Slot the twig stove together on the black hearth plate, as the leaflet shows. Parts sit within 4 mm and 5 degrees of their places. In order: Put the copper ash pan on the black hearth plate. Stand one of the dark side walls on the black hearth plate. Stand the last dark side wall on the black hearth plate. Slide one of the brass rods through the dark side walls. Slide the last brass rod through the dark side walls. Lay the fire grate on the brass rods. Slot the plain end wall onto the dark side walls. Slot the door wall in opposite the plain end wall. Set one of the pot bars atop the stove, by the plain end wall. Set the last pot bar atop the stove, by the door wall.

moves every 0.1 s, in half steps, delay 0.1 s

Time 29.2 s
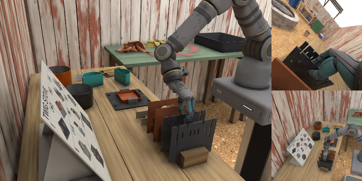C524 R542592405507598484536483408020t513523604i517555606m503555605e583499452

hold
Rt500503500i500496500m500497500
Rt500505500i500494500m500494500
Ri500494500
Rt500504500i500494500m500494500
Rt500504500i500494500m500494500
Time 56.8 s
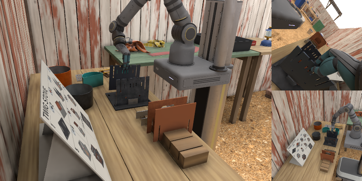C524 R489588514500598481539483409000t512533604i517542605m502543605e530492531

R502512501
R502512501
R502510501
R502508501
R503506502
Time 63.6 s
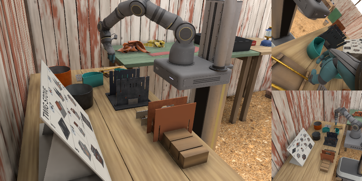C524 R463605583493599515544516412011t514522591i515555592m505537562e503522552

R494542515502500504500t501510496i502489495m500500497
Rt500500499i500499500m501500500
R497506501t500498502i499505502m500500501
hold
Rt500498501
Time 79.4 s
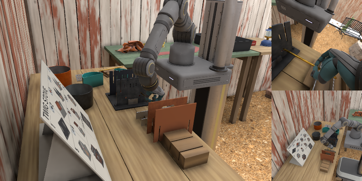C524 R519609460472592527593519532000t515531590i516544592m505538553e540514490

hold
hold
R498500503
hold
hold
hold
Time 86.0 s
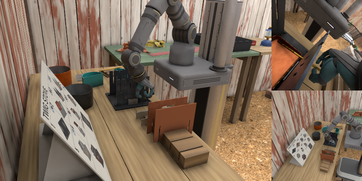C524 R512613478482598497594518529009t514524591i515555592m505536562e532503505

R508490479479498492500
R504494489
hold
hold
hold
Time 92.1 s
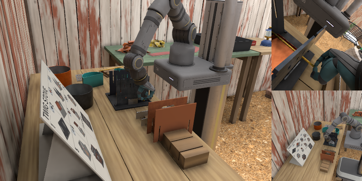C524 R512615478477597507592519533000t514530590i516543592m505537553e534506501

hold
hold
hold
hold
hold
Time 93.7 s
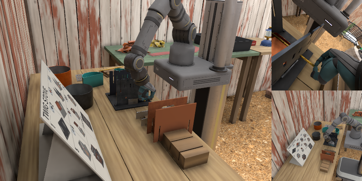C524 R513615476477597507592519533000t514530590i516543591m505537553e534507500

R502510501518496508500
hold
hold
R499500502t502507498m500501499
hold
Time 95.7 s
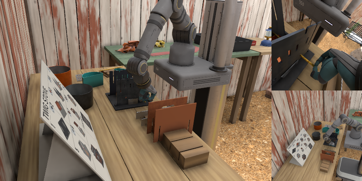C524 R513617476473595514590520538000t515530591i516543592m505538553e535509497

R493492500
R495494501
R497498501497502498500
R499498502
hold
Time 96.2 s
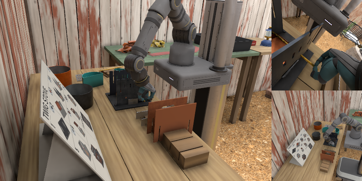C524 R513616476476597509592519533000t515531591i516543592m505538553e534507499

hold
hold
R503504502510494503500
R505508503515488506500
R506508501515488506500
hold
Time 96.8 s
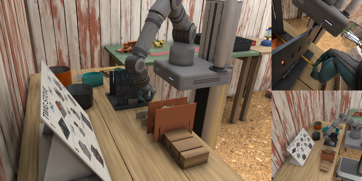C524 R513616476474596513591519538000t515530591i516543592m505538553e535509497

hold
hold
R499500502
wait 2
R498500503500502500500
R495500504502504501500
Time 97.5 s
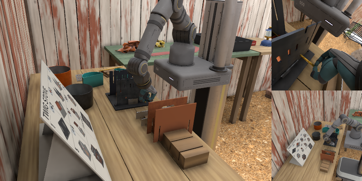C524 R513617476473595515590520540000t515531591i516543592m505538553e536509496

R495502504503504502500
R497500505
R496500507
R496498511
R495500513
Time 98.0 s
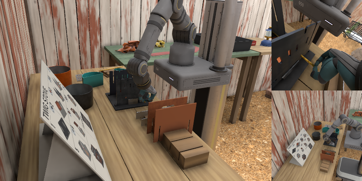C524 R513617477472595517590520539000t515530591i516543592m505538553e536510496

R494500515
R494500515
R493498517
R500500500
hold
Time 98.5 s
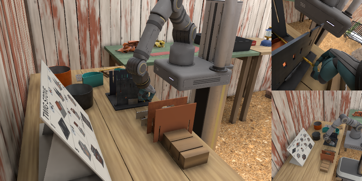C524 R512617479472595517590520539000t514531590i516543592m505538553e535509497

hold
hold
hold
R499498502
hold
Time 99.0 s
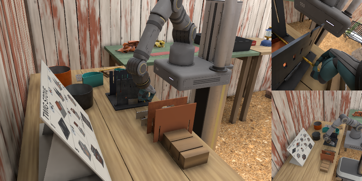C524 R512617478472595517590520539000t515531591i516543592m505538553e535509497

R499498497
R503500490
R504500489
hold
hold
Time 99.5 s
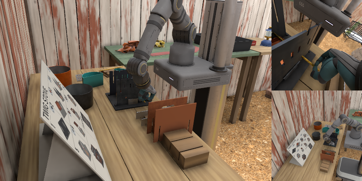C524 R513617477472595517590520539000t515531591i516543592m505538553e535510496

hold
hold
R499498502498500499500
R498498503497498498500
hold
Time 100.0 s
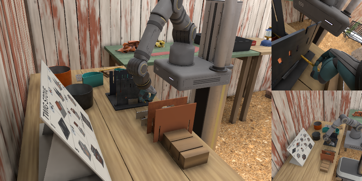C524 R513617477472595517590520539000t515531591i516543592m505538553e535509496

R499498506
R498498508
R497498510
R495500513
R494500515
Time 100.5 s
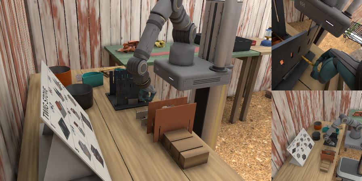C524 R513617478473595515590520539000t515531591i516543592m505538553e535509497

R494500515
R494498515
R493498517
R500500500
hold
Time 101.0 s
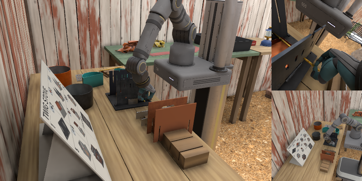C524 R512617480473595515590520539000t514531591i516543592m505538553e535508498

hold
hold
hold
hold
R501498494
R504498489
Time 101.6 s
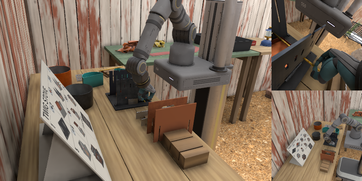C524 R512617479473595515590520539000t515531591i516543592m505538553e535508498

R504500489
hold
hold
hold
Rt501506497i502492494
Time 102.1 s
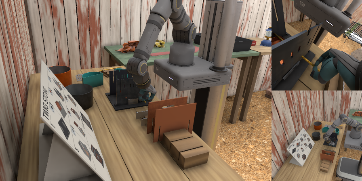C524 R513617477473595515590520539000t515531591i516543592m505538553e535509497

hold
R499498502498500499500
R497496505497500498500
R496496507
R495496509497500498500
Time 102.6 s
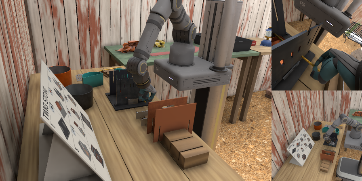C524 R513617478473595514590519539000t515530590i516543592m505538553e535508498

R494498510
R495498513
R495500513
R494500515
R494500515
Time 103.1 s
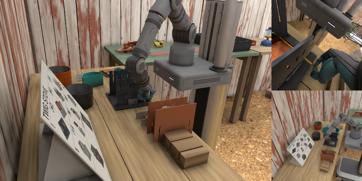C524 R512616480474596513590519539000t515530590i516543591m505538553e534508499

R493498517
R493498517
R494498515
R494500515
R494500515
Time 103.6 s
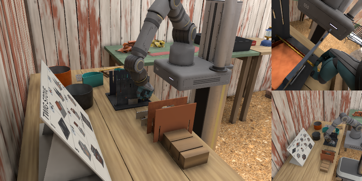C524 R511616482474596513590519539000t515530590i516543591m505538553e533507500

R494498515
R494498515
R493498517
R494498518
R494498515
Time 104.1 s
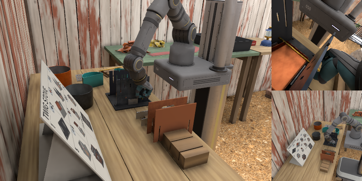C524 R509616485474596513590519539000t515530590i516543591m505538553e533506501

hold
hold
R499500502
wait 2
Rt500503499i501496498
Rt501500500i500499500
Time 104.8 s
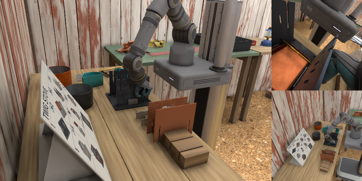C524 R509616486474596513590519539000t515530590i516543592m505538553e533506502

Rt500499500i500501500
Rt500498500i500502500
Rt500497500i500503500
Rt500497500i499503500
Rt500494501i499509500m500499504
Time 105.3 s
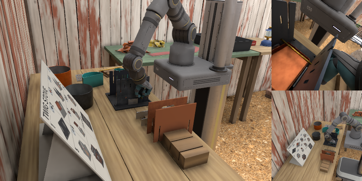C524 R509616486474596513590519539002t515527591i516546592m505538553e533506502

Rt500496500m500500505
Rt499499500i499506500m500500505
Rm500500505
R500496500t500501500m500499504
R501492498m500499504
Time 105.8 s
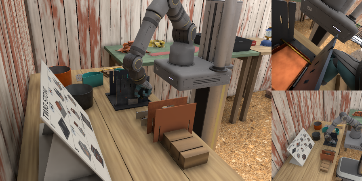C524 R509616486474596513590519539008t514525591i515554592m505537560e533506502

R503482490m500500502
R507468481m500500501
R510444471m500500501
R513416466
R511410469
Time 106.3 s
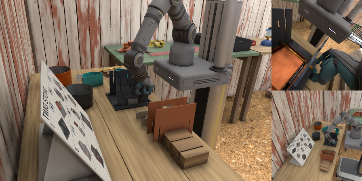C524 R511608482474596513590519539008t515525591i515554592m505537562e536502503

R509428480
R503458490
R501480498
hold
hold
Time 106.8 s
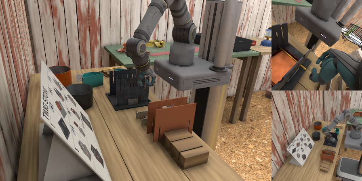C524 R512599479474596513590519539008t515525591i515554592m505537562e538498506

hold
R496468502t500499500e514488508
R493434505500502500500
R477398519498508499500
R456382539498516499500
R427392566497526498500
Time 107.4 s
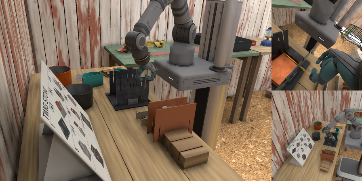C524 R510588481474596513591519537009t515524591i515554592m505537562e542494512

R405414588494534499500
R393440609494542499500
R389458618494546499500
R391472627494548499500
R396482631491548499500
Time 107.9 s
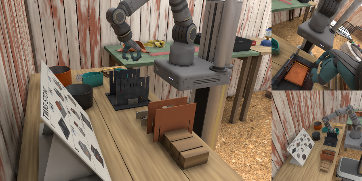C524 R491573500479597515598519511009t515524591i515554592m505537562e537491521

R402488640493548500500e450516526
R409492644492548502500e447522527
R416496648492548502500
R424500650492550502500
R431504654494550503500
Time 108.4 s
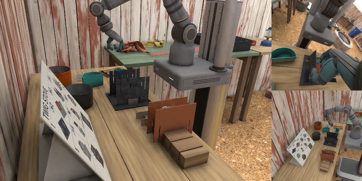C524 R472571528485598515595519476009t515524591i515554592m505537562e526496528

R438510658494550503500
R448514660493548505500
R456520662494548506500
R465526663494546506500
R471536661494546506500
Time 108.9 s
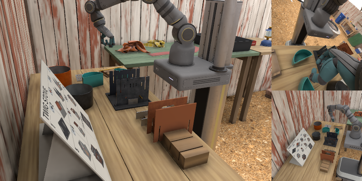C524 R461573560488598515581519444009t515524591i515554592m505537562e514505542

R478552656494544506500
R486570647497542505500
R493598623497534505500
R496622595498526503500
R497636561498516503500
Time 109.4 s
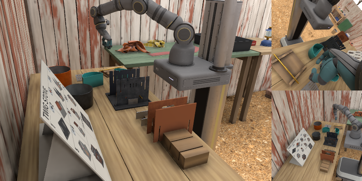C524 R457587590489598515561518423009t515524591i515554592m505537562e506521560

R499634534
R501610514501504503500
R500582504
R500548500
hold
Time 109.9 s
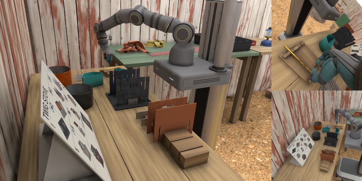C524 R457610596489598515556519419009t515524591i515554592m505537562e504533565

hold
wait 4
R499500497
hold
hold
R499510497
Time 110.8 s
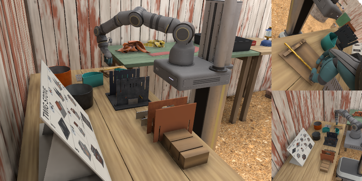C524 R457612596489598515556519419009t515524591i515554592m505537562e504533565

R499524497
R499536497
R498540499
R500536500
R500528500
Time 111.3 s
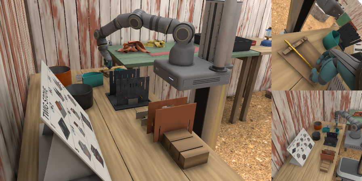C524 R456618595489598515556519419009t515524591i515554592m505537562e503537566

R500518500
hold
hold
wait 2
Rt500505500i501495500
hold
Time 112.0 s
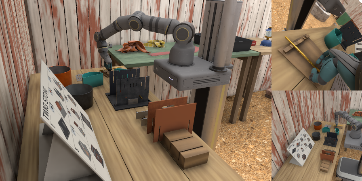C524 R457621595489598515556519419009t515524591i515554592m505537562e503539566

Ri501495500
Ri500495500
Ri500495500
Rt500502500i501495500
Rt500504499i501495499
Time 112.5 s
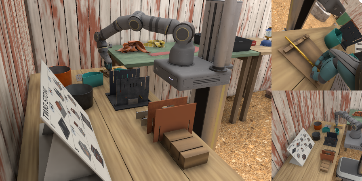C524 R457621595489598515556519419000t515529591i515546592m505537562e503539566

hold
Rt500501499
Rt501505497i501495497m500500498
Rt501509495i502491494m500500497
Rt501510494
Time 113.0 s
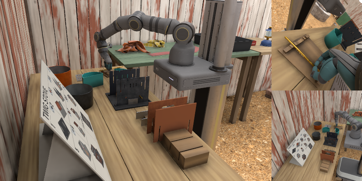C524 R457621595489598515556519419000t515530591i516544592m505537561e503539566

Rt501511494i502490493m500500497
Rm500500497
Rt501510495
Rm500500497
hold
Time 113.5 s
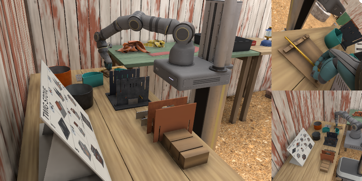C524 R457621595489598515556519419000t515531590i516544592m506537556e503539566

hold
R501494498m500500498
R501486498
R500474500
R500464500m500501498
R500454500
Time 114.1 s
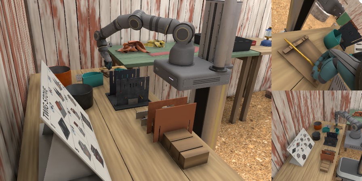C524 R457618595489598515556519419000t515531590i516544592m506537554e503536566

R500448500
R500450500
R500458500
hold
R498486499
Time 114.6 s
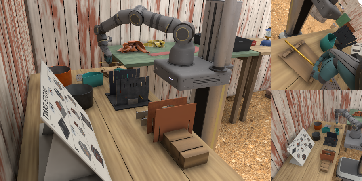C524 R457609596489598515556519419000t515531590i516544592m506538552e504531565

hold
hold
hold
R501474498
R501444498
R502406497500498500500e509454484
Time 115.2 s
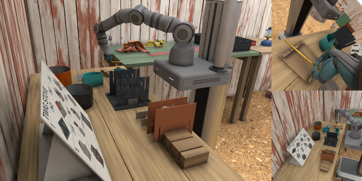C524 R457607595489598515556519419000t515531590i516544592m506538552e505529565

R503384490
R508372475500494500500
R515374458500490500500
R524386435498484499500
R531402416498480499500
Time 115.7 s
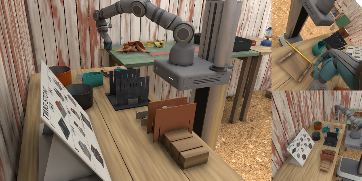C524 R458583591488598515559519421000t515531590i516544592m506538552e509514558

R536422398497474501500
R540438384499472502500
R542452376499470502500
R544464373498470499500
R545472371498468499500e562450446
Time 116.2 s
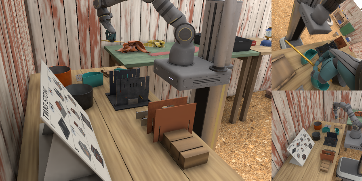C524 R465569569484598512572520433000t515531590i516544592m506538552e521497545

R545478371498468499500
R543482370497468501500
R543486370497468501500
R543488370497468501500
R543492370497468501500
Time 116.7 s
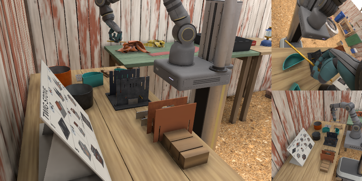C524 R474565543481598507585520451000t515531590i516544592m506538552e534490537

R545494371497468501500
R545496371496466500500
R543498370496466500500
R543500370497468498500
R543502370498468499500
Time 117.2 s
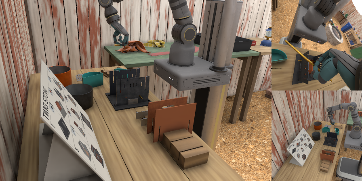C524 R483564516480598500594519472000t515531590i516544592m506538552e540488533

R543504370497468501500
R543508370497468501500
R543510370496468500500
R542514372496468500500
R542516372496466500500
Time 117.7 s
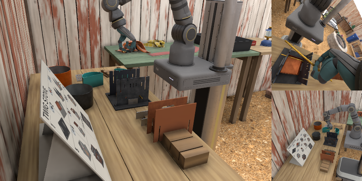C524 R492565489480598495598519493000t515531590i516544592m506538552e539489526

R541522374497466501500e484526440
R543530375497466501500
R541540378497468501500
R538554383496468500500
R532574401497470498500
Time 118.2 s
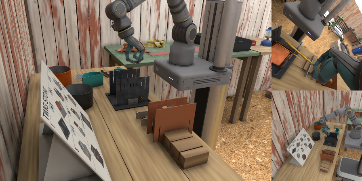C524 R501571463482598489597519516000t515531590i516544592m506538552e535496513

R526596420497474498500
R514614452498480499500t501509496i502489493
R505624480497486501500
R497622505
R493614519
